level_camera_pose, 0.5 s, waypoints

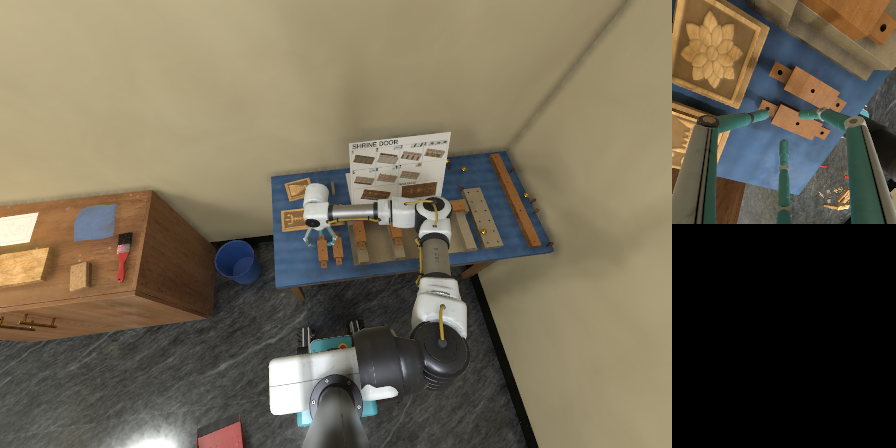R -63 1102 448, 1 99 -12, 7 -12 -99, 53, tips 0 -33 200, 28 16 200, -28 17 199. Base. Camera 1156, 0 90 43, 100 0 0
R484775362501599488507488401053t500500500i500500500m500500500 B500500500

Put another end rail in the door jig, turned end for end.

R485782359497597524511524404053i501501500
